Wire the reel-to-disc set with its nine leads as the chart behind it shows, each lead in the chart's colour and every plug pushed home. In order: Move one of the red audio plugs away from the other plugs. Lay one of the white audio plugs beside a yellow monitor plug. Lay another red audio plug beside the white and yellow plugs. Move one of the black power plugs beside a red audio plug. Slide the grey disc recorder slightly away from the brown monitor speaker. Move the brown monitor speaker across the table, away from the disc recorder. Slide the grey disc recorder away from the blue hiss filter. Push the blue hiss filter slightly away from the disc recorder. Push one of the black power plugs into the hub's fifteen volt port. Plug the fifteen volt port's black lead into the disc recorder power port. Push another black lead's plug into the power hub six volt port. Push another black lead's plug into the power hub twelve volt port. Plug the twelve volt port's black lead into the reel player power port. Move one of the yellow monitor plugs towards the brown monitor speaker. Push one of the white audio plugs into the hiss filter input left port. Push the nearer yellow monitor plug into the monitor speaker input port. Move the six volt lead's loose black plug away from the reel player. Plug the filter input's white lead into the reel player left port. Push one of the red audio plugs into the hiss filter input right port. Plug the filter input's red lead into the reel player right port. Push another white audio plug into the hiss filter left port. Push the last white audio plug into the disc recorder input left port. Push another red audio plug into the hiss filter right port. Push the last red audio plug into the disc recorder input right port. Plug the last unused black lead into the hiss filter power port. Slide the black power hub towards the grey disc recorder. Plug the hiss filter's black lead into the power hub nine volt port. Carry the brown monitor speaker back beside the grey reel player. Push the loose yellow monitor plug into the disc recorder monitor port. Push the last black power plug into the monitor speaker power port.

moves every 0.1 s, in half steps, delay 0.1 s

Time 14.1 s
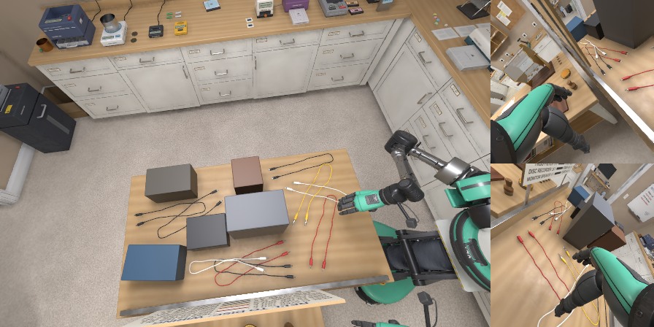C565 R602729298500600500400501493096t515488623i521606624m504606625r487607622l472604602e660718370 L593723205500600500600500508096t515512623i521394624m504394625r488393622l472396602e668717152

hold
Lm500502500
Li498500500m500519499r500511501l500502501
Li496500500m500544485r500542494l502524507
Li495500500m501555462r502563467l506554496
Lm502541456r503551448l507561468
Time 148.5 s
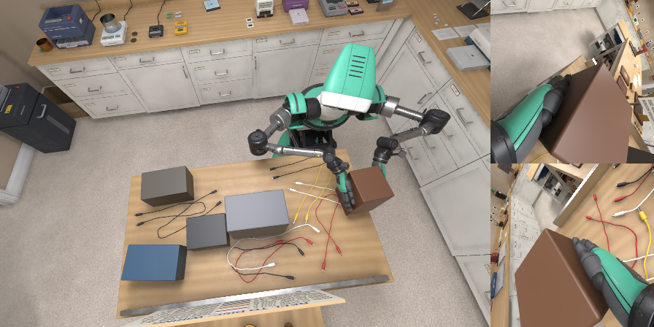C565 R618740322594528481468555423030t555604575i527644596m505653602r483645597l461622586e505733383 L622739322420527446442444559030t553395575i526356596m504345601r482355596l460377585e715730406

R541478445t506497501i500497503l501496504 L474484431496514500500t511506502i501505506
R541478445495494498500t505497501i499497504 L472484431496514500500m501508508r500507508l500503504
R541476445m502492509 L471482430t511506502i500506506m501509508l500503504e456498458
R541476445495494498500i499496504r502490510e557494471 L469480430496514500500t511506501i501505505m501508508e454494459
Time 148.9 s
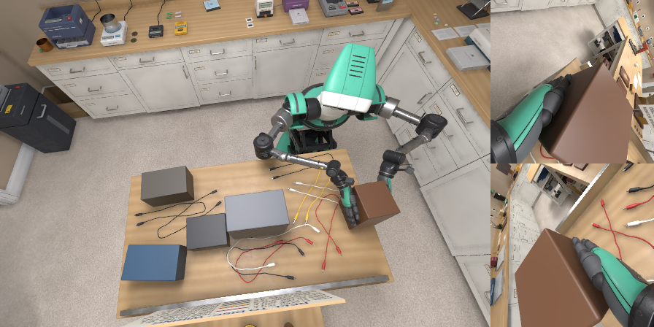C565 R620741306594528480467555424030t555604574i527644596m505654601r483645597l461623585e512733378 L623740306419527448443444560030t554396575i527356597m505346601r482355597l460378585e711732401

R541476445t505498501i499496504l500496505e560492472 L470478432496514500500i501505505l500502503e449496459
R544474446495492498500t506497501 L468476433496514500500i501504504e445498459
R544476446495492498500t505498501m502492509 L468478433496514500500i501504504m501507507r501506506l501504504e440502458
R544476446495494498500t507497501i500496505l501495505 L468478433t505503501i502504503l501505505e432502455
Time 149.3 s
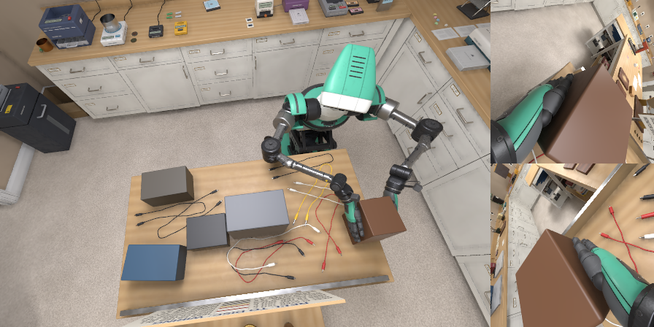C565 R621741290593528478465555424030t554604574i527644596m504654601r483645597l460623585e521733373 L625741289418527450444444561030t557397575i526357598m505347602r482355598l460378586e703732394

R543476453m502493508r502489511 L466476443494514501500i502504503e435502461
R543480468t507496501i500495506m503492509 L464478457t504502501i502504503r501505506l501502502e443504470
R541484489t507496501m503491509l501496504 L462482477t504502501i503503502m500506506l501502501
R540486506496492495500t507496501i501495505m503490510 L461486495i503502501r502505506
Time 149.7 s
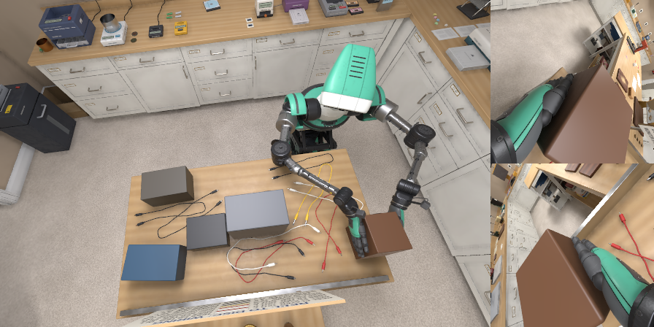C565 R623741275593529476464555425030t556604574i526644596m504655601r482645597l460622586e532734369 L627741275417527452445445563030t557397575i526357598m504347602r482355598l460378586e694733388

R538486518t506497501m503491509l501497503 L460488509t506503500i503502500l501502502
R537488525i501495505m503491508 L459490516i504502500m501506507r502507507l501502502
R537488525l501497503 L459492516t505503500i504500498l501501502
R536490523t505497502m502491509l501498502 L460492513t507504501i502502500m501507508r502507507l501502503
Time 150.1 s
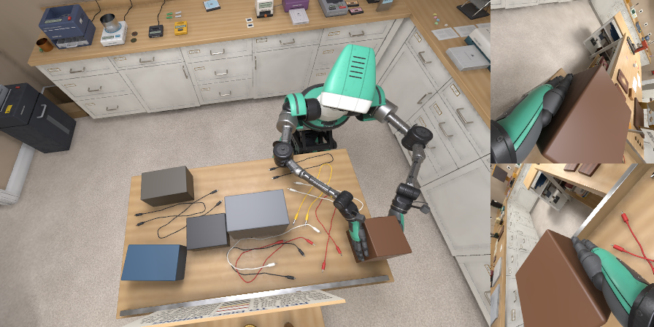C565 R623744273593528475463555425030t557604574i526644596m505654602r482645598l460622586e534735369 L627744273417527451445445563031t557397574i527356596m504346601r482354597l460377584e692735387

R536496522t503497502m502490509 L459498511t503502501r502506507
R537502521t502498502i501495505m501490510 L458502510t507504501m500507507r502507507l500503503
R537508521t502498502 L458508510t505503501i499501501r501507507
R537510521498490496500i500495505m500490510l500498502 L458512510499510503500t503502502m499508507
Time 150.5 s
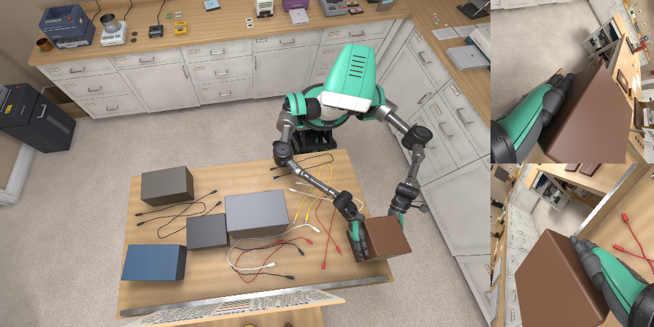C565 R623745274593529475463554424031t561602574i528643597m506653602r484644598l461622586e534736369 L627745273417527451445446563031t559398573i529357595m506346602r484355597l462377585e693736387

R537512521t499499502i499495506r500491509l499499501 L458514510t499501502i498501502m498507507l499503503
R538512518t497500503i498495506m498491509r498492508 L458514508t496499503i498501502m497507508r499506507l498503503
Rt495500503i497495505l499500500 Lt494499503i498501502m496508509r498506507
Rt495500503i496496505m497491509 Lt493499503i498501503m496508508
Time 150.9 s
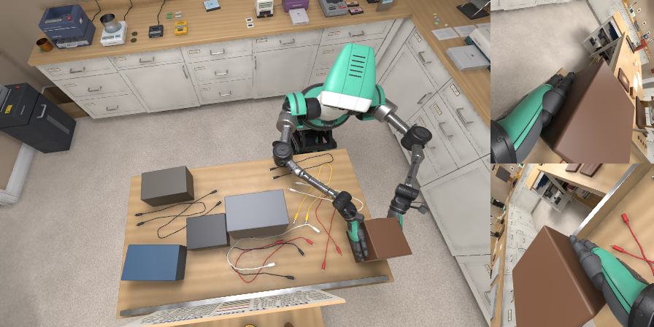C565 R623748273592529476463552423031t563601573i529643597m507652603r486643599l461621587e534737368 L627747273417528452445446564031t562398573i528357595m507346602r485355598l462378586e692737386

Rt494501503m496492509r496493507l499501500 L455504513t493499503i498501503m496508508r498506506l497502502
R537498525m496492509r496493507l499500500 L456502515r497505505
Rt495500504r495493507l499500500 Lt494500503i498502503
Ri497494506l500501499 Li499502503m496508508r497506506l498501501
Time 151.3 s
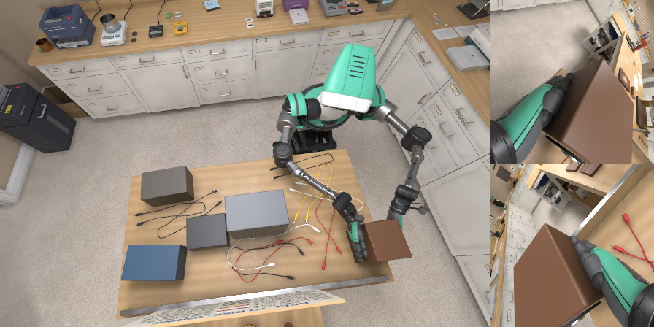C565 R623748273593529476463552423031t560603574i527644597m506653603r485644599l460622587e534737368 L627747273417529453445447564031t559397573i527356596m505346602r484355598l460378586e692737387

R535498524t495500503m496490509r495493506 L458502514
R531496521t493500503r495493506 L463500514t494500503
R524496520504494494500i497496504m496491508r494493506 L471500513i499503503l499501501
R514496516m496492507 L481500512l499500500
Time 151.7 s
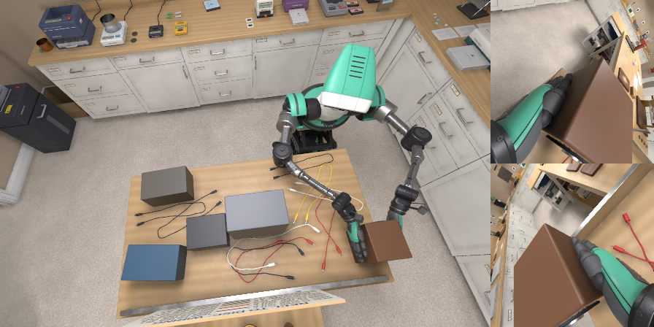C565 R623748273593529476464552423029t556604574i526643597m505653603r484643599l460623585e533738368 L628748273417528453445447565030t556397574i526356596m505346602r483355598l459378586e693737387

R503496512503496492500t497500502i498496504 L493500510
R494498507t499500501m496492507 L502500505r497505505l500499500
R486498502504498494500i499497503m497494506 L511500504t497499501i500502502l501499499
R480496500504500494500t503500498i500498501r499496504 L519498503t499498499r497503503l502499499e512500508
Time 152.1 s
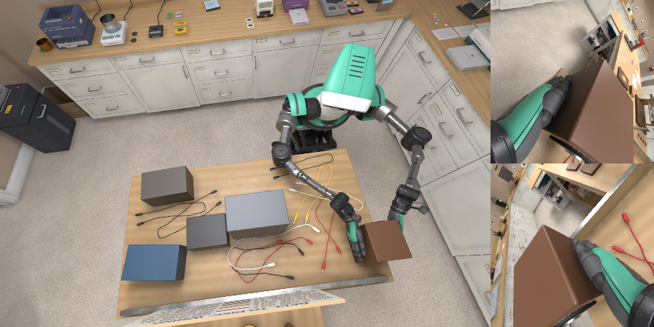C565 R622748273593527477465553422027t551604577i525641599m503650605r480641601l460623586e532739369 L629748273416528454447447566029t552397576i526357598m504348604r482357600l458378586e694738387

R476492504t504500498i502502498m499498502r500498502 L523494507502502504500t502499498i501499499m498505505
R471486515i502504496m501503498r503505496e471490508 L526488515501502502500t504500498i501498498m499501502r501497497
R467478525m503506494r503507493 L525482528t504501499m502494495r502495495
R468472536m503506494 L522476541m503493493
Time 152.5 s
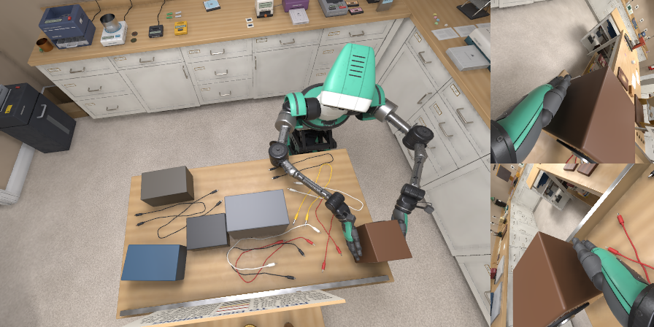C565 R617747274594525477466555423026t555604575i526642599m502647608r480639604l460623586e528739370 L633747275415527455448446566025t553395575i527357598m502354610r480360602l460377585e697738389

R462474547501498502500r501503497 L525474552499500498500m502496495r501498498
R451482557498498505500 L531478561500502496500m501497496
R439488564496496511500m500501499 L540484572500504491500m500499498
R429492573496494515500 L550492585498506486500e565492563
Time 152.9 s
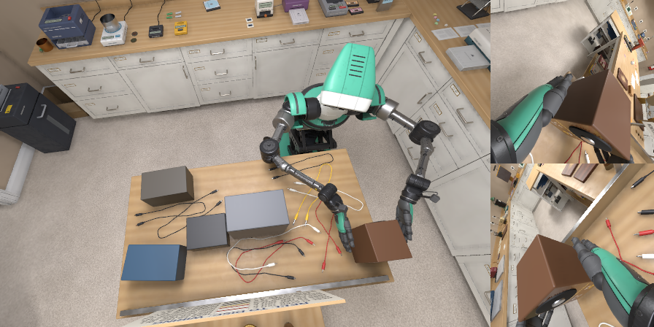C565 R609742283594526477466554423029t556604575i526643597m504653603r482645598l460623586e517737375 L639742285415527455448446566029t555396574i527357597m504347603r482355598l460377585e706736396

R423494578496492517500 L559496594499508483500e568494575
R420498581495492518500e422498567 L560496598499508483500e563498579
R420500581495492518500e427500572 L560498598499508483500
R422498580496492517500e433502575 L560496596498508481500
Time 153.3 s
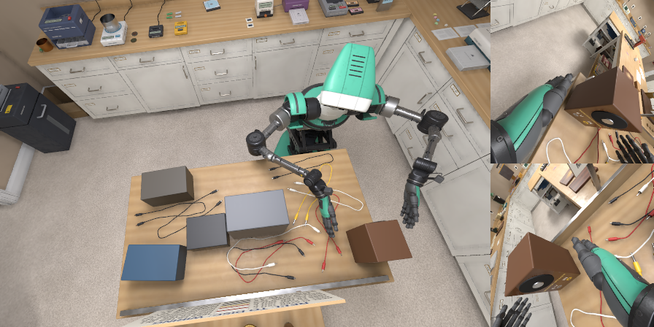C565 R591742301591537480463546420030t556604575i526643597m504653602r482645598l460623586e496737390 L651742306417537458445453569029t556396574i527357597m504347602r482355598l460377585e723736415

R422500580496494517500e442504576 L560500596500508480500
R419498579495494518500 L560498596500506480500
R419498579495494519500 L560498596501506482500
R420498581497494519500 L560498596501506482500
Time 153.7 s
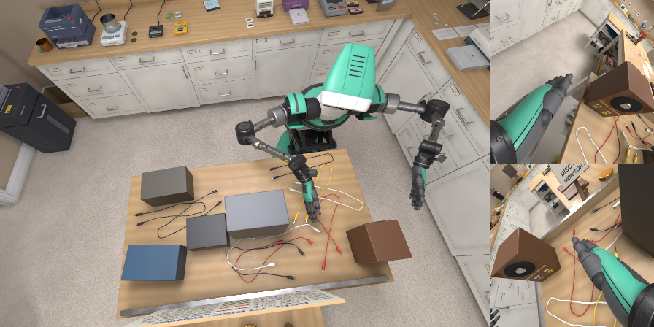C565 R576742315587545481461540417030t556604575i526643597m504653602r482645598l460623586e487738403 L662742323420546461442461571029t556396574i527357597m504347602r482355598l460377585e729737429

R422500580497494519500 L560498596500506480500
R420500581497494519500 L560498596500506480500
R420500581497494519500 L560498596503506481500
R419498579497496519500 L560498596503506481500
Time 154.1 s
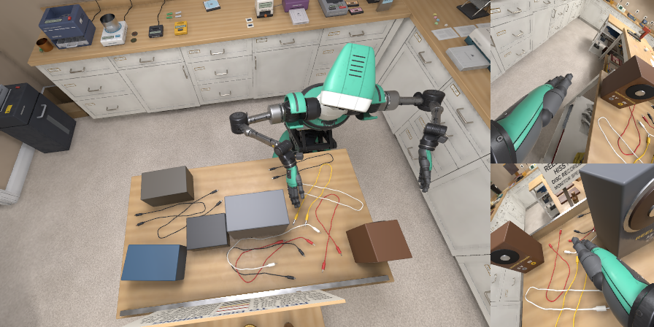C565 R560743332581556482459533415030t556604575i526643597m504653602r482645598l460623586e479741422 L675742343426556463439468573029t556396574i527357597m504347602r482355598l460377585e733741449

R419498579497496519500 L560498596500506480500
R420498581497496519500 L560498596500504480500e483532590
R420498581495496519500 L560498596502504479500e478538584
R420500581497496519500e513540588 L559498594503504481500e474540579
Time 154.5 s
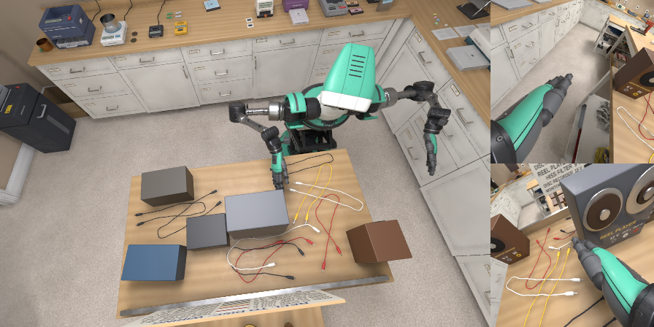C565 R541743351573566482457524413030t556604575i526643597m504653602r482645598l460623586e477748448 L689742366434567465437477574029t556396574i527357597m504347602r482355598l460377585e730749474

R420498581497496519500e518542582 L561498594503504481500e468538575
R420500581497498519500e525540576 L561496595502502479500e465540570
R420498581497498519500e529538572 L560496596502502479500
R420500581497498519500e530538563 L560498596503502481500
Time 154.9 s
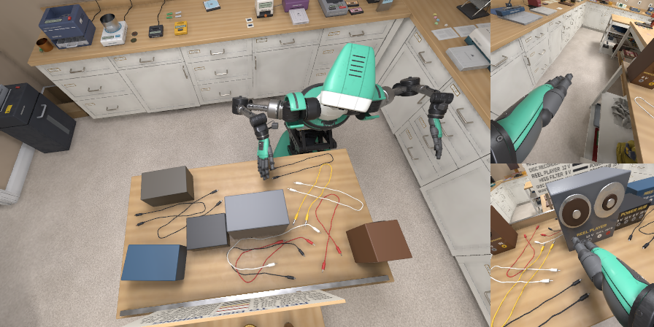C565 R524743367564574480455516412030t556604575i526643597m504653602r482645598l460623586e482756465 L701742386444575466435486575029t556396574i527357597m504347602r482355598l460377585e722757489

R420500581498498521500e532538554 L561498595503502481500
R419500579498498521500 L561496595503502481500
R422498580497498519500 L561496594503502481500
R422498580499500518500 L561496594503502481500
